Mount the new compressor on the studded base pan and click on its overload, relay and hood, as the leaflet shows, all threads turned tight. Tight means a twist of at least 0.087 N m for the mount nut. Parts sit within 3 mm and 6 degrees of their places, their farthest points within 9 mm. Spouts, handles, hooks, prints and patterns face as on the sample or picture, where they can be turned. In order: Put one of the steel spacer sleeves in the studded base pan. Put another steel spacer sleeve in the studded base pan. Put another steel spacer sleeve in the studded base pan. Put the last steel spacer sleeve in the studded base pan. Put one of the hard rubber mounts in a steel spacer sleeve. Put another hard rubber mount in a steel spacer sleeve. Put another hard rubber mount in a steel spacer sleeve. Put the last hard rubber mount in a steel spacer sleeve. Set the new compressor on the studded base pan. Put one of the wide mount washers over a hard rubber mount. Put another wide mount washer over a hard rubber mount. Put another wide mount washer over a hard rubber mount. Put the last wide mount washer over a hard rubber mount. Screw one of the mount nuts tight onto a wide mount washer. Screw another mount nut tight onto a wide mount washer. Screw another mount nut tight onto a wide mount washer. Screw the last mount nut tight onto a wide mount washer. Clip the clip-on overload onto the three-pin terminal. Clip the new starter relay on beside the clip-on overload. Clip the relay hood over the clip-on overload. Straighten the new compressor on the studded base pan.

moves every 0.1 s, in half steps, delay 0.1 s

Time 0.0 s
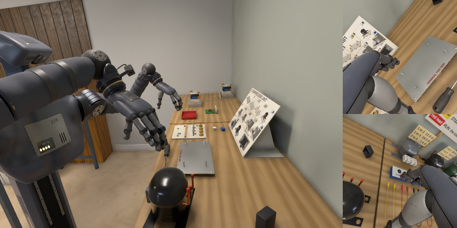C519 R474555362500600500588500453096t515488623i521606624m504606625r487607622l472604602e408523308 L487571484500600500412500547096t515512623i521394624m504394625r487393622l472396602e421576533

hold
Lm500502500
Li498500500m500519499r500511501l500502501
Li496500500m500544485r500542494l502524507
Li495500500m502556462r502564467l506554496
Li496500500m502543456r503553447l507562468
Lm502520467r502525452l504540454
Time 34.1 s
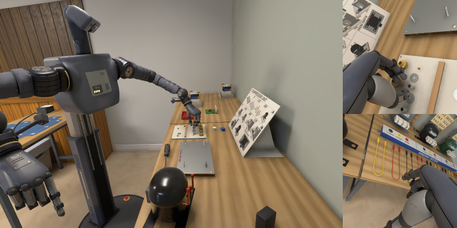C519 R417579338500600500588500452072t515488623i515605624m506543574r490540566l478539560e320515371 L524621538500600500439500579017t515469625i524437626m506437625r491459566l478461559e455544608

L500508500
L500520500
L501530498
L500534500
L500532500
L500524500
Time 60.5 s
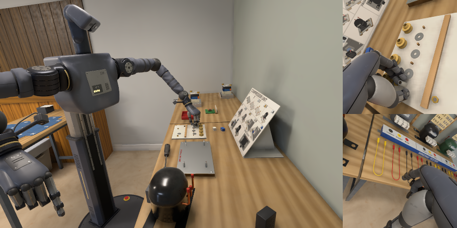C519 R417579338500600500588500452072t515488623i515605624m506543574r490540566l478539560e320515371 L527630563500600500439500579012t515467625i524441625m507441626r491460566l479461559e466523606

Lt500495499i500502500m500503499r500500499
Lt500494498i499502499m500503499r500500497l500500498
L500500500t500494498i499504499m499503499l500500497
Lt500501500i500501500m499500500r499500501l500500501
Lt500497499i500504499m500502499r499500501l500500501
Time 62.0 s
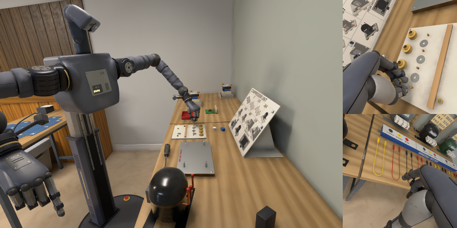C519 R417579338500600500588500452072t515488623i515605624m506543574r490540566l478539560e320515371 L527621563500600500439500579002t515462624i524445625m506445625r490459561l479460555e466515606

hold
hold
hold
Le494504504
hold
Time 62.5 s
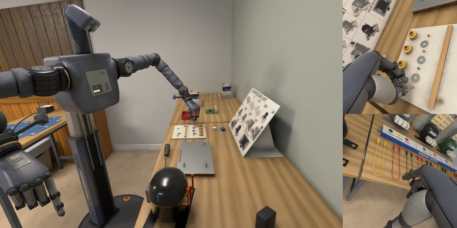C519 R417579338500600500588500452072t515488623i515605624m506543574r490540566l478539560e320515371 L527621563500600500439500579002t515461624i524445625m506445625r490459561l479460555e465515607

Lt501497499m500501500
Le496506503
Lt501498499
L499498493
L494496484r500500501e496502503
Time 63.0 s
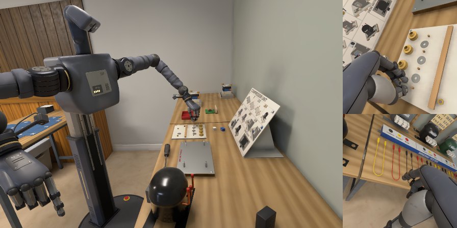C519 R417579338500600500588500452072t515488623i515605624m506543574r490540566l478539560e320516371 L527621562500600500439500579002t516462624i524445625m506445625r490459561l479460555e464516607

L490490464t500496499m500502499
L486486445t500495499i499503499r500500499
L481488438l500500499
L482488436
L482488436t501497499
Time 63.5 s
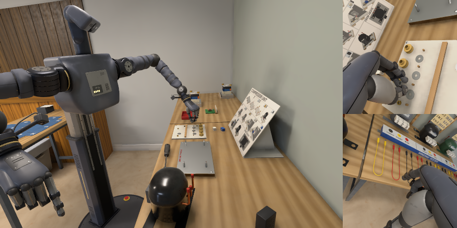C519 R417579338500600500588500452072t515488623i515605624m506543574r490540566l478539560e320516371 L523618549500600500439500579001t515461624i524445625m507445625r490459560l478460554e465516607

L479488432i499502499
L478488425t500498500m500501500l501500501
L479486419t500498500r500500501
L477488409t500497499
L472490400i500502500
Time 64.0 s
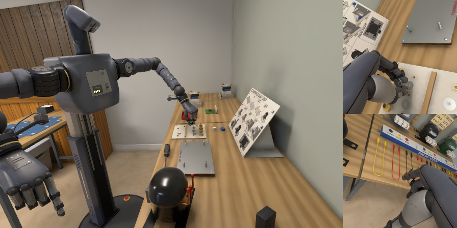C519 R417579338500600500588500452072t515488623i515605624m506543574r490540566l478539560e320516371 L517614528500600500439500579002t515462625i523445625m507445625r490459561l479460555e466526606

L472492396t500498499i500501500
L472494396r500500501l500501501
L472496396t500499500
L472500400r500501502l500501502
L475502413
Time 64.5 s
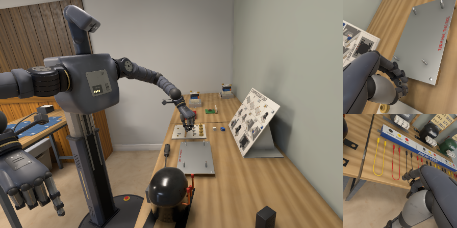C519 R417579338500600500588500452072t515488623i515605624m506543574r490540566l478539560e320516371 L510613501500600500438500579003t515462624i524444626m507445625r490459562l479461556e469554595

L479502428m500500499
L485502448
L490502469t500499500r500500501l500500501
L495500487
hold
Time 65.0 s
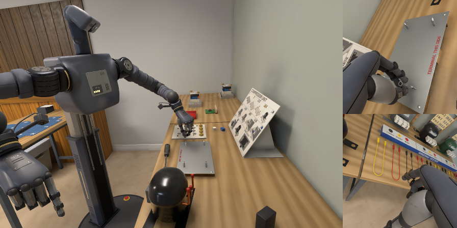C519 R417579338500600500588500452072t515488623i515605624m506543574r490540566l478539560e320516371 L507614489500600500439500579003t515463625i524444626m507445625r491460564l479461558e471565586

Lm500500501
hold
L500502500
L503510499501500507500
L505518498505500513500
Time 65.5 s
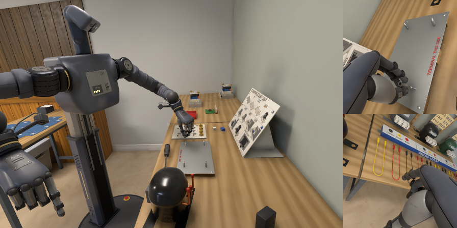C519 R417579338500600500588500452072t515488623i515605624m506543574r490540566l478539560e320516371 L507614489498600500439499579003t515463625i524444626m507444626r491460564l479461558e471565585

L507520499505500513500
L505518498504500511500
L500514500
L500512500
L500514500
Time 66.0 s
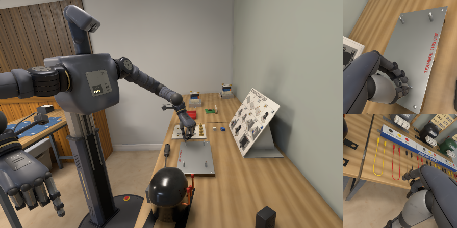C519 R417579338500600500588500452072t515488623i515605624m506543574r490540566l478539560e320516371 L507619488491599503439492579003t515463625i524444626m507444626r491460564l479461558e472567583

L500518500m500501499
L500522500
L500526500
L499526502
L499522502
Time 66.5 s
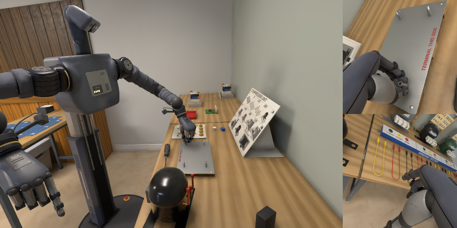C519 R417579338500600500588500452072t515488623i515605624m506543574r490540566l478539560e320516371 L507625489491600503439492579003t515463625i524444626m507445625r491460564l479461558e471569582

L500512500
hold
L500500500
L500500500
hold
Lt500499500i500501500
Lt500501500i500499500m500499500
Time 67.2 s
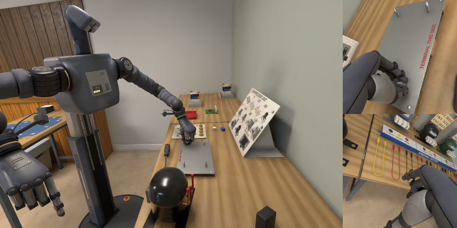C519 R417579338500600500588500452072t515488623i515605624m506543574r490540566l478539560e320516371 L507626489491600503439492579003t515463625i524444626m507445625r491460564l479461558e470569582

Lt500502500i500498500m500497500
Lt500504500i500496500m500496500
Lt500505500i500495500m500495500
Lt500511500i500488500m500489500r500500501l500500501
Lt500514500i500486500m500486501
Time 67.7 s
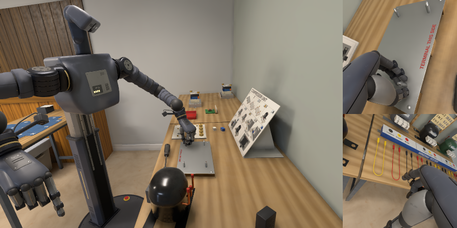C519 R417579338500600500588500452072t515488623i515605624m506543574r490540566l478539560e320516371 L507626488491600503439492579015t515469625i524438626m507439625r491460564l479461558e470569582

Lr500500502
Lm500493500
hold
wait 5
L500498500
L500490500
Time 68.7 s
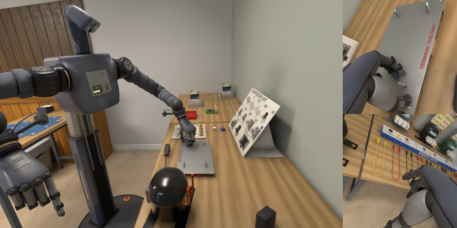C519 R417579338500600500588500452072t515488623i515605624m506543574r490540566l478539560e320516371 L507626488491600503439492579039t515480625i524427626m507426625r491460566l478461559e470569582

L502478501
L507462508
L515454520
L534466545499500497500
L552486567498500495500
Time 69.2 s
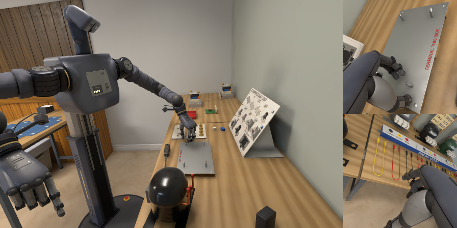C519 R417579338500600500588500452072t515488623i515605624m506543574r490540566l478539560e320516371 L510618491491600503439492579039t515480625i524427626m507426625r491460566l478461559e472563586

L563500581496500494500
L564504584496500494500
L563508581499500493500
L560512578499500493500
L552514567498500495500
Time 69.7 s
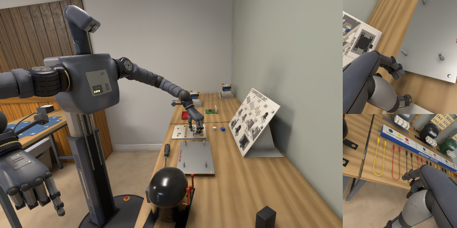C519 R417579338500600500588500452072t515488623i515605624m506543574r490540566l478539560e320516371 L526619512497600501439497579039t515480625i524427626m507426625r491460566l478461559e470551596

L542512556
L530508539499500497500
L519506525
L510502511
L503500504501500498500
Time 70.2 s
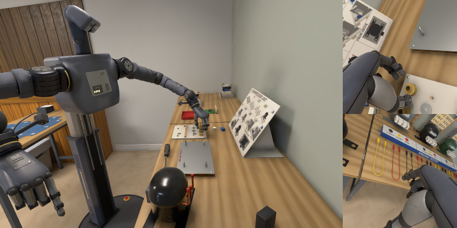C519 R417579338500600500588500452072t515488623i515605624m506543574r490540566l478539560e320516371 L535621524499600500439500579039t515480625i524427626m507426625r491460566l478461559e470548598

hold
hold
L498510499
L498522499
L498530499
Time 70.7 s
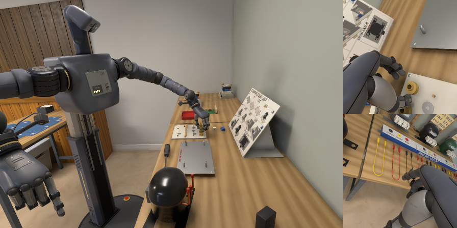C519 R417579338500600500588500452072t515488623i515605624m506543574r490540566l478539560e320516371 L535623524500600500439500579039t515480625i524427626m507426625r491460566l478461559e469549598

L500534500
L500532500
L500524500
L500514500
hold
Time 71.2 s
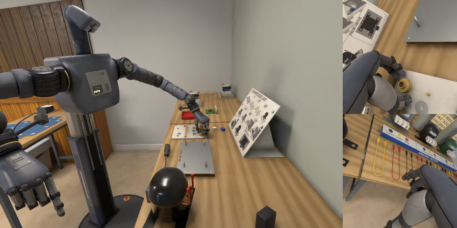C519 R417579338500600500588500452072t515488623i515605624m506543574r490540566l478539560e320516371 L535630524500600500439500579039t515480625i524427626m507426625r491460566l478461559e469553596

hold
hold
Lt500492499i500506499m500508500
Li500506499m500510500
Li500505500m500505500
Lt500496500i500504500m500504500
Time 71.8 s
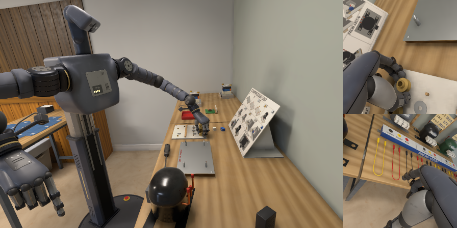C519 R417579338500600500588500452072t515488623i515605624m506543574r490540566l478539560e320516371 L535630524500600500439500579025t515474624i524432625m507434625r491460566l478461559e469553596

Lt500497500
Lt500499500i499500500
Lt500496499i499500500m500502499r500500497l501500498
hold
Lt500495499i500503500m500503499l501500497
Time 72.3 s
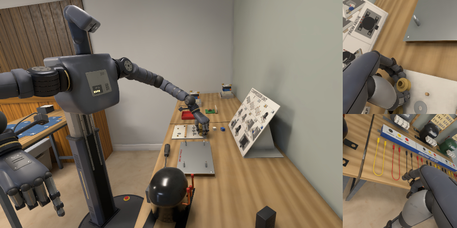C519 R417579338500600500588500452072t515488623i515605624m506543574r490540566l478539560e320516371 L535630524500600500439500579023t515472624i523433625m507435625r491460564l479461558e469553596

Lt500496499r500500497
Ll500499498
Li500502499r499499498
L500494500
L500486500
L500476500
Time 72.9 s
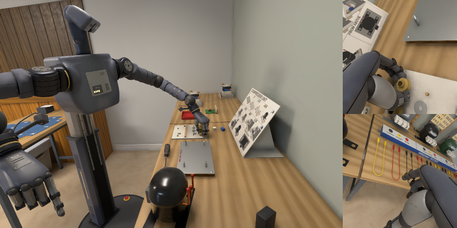C519 R417579338500600500588500452072t515488623i515605624m506543574r490540566l478539560e320516371 L535630524500600500439500579022t515472624i524434625m507436625r490459561l479460555e469552596

L500466500
L500462500
L498470499
L499482502r500499499
L500492500l500500499
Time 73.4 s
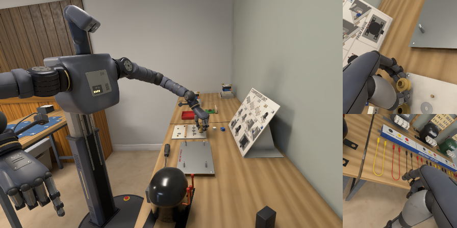C519 R417579338500600500588500452072t515488623i515605624m506543574r490540566l478539560e320516371 L535622524500600500439500579022t515472624i524434625m507436625r490459561l479460555e469548598

hold
Lt500495499
hold
L500498496m499503499r500500499
L499496484
L496492467t501495499
